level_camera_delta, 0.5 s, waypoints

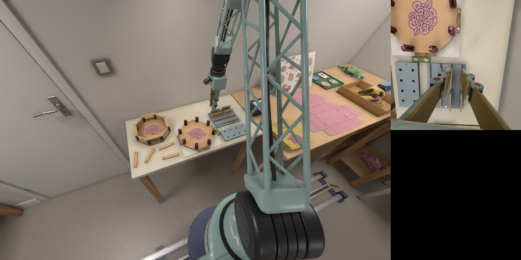R 126 683 782, -1 100 -2, -27 1 96, 27. Camera 807, 0 78 63, 100 0 0

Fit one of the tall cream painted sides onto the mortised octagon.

R528540537502489498500
